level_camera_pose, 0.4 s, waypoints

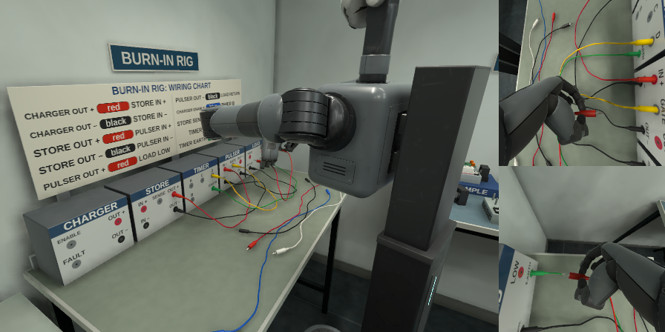R 163 377 1299, -50 86 -5, 75 46 47, 0, tips 18 34 107, 25 56 108, 6 45 63, -14 43 57. L 58 367 1075, -14 80 59, -3 -60 80, 0, tips 16 -31 107, 24 -52 109, 6 -45 63, -14 -43 56. Base. Camera 495, 0 33 94, 100 0 0
R541594575450586495575546547000t500500500i500500500m500500500r500500500 L515592519486580559497440580000t500500500i500500500m500500500r500500500 B500500500

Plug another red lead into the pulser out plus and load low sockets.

R537598580449586491572548550000t502507498i500493497 L512597535494576565503436576000t505483492i499516488m500501500r500501500
